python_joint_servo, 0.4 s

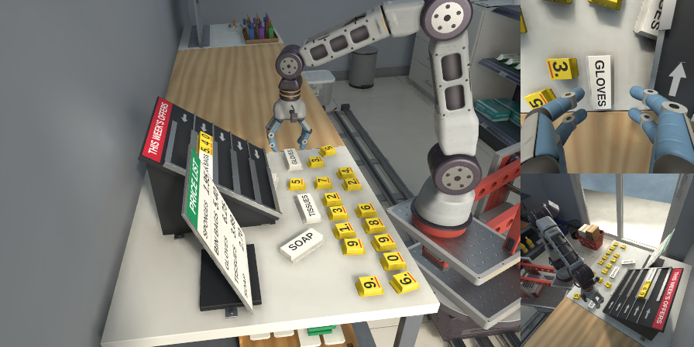R joints 41 10 106 0 63 -20, 677 -311 56, 3 -2 -100, 93 -36 3, 65, tips 18 -40 146, 18 41 147, -18 40 146, -18 -40 146. Torso joints 158. Base. Camera 1222 576 629, -38 -75 -55, -88 47 -4
arm.servo_j([0.710, 0.167, 1.842, -0.002, 1.099, -0.341])
arm.gripper.move(0.065)
arm.move_thumb(0.018, -0.040, 0.146)
arm.move_index(0.018, 0.041, 0.147)
arm.move_middle(-0.018, 0.040, 0.146)
arm.move_ring(-0.018, -0.040, 0.146)
torso.move(0.158)
base.move(0.000, 0.000, 0.000)

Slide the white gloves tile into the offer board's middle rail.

arm.servo_j([0.726, 0.178, 1.859, 0.005, 1.100, -0.363])
arm.move_index(0.018, 0.041, 0.146)
arm.move_middle(-0.018, 0.041, 0.146)
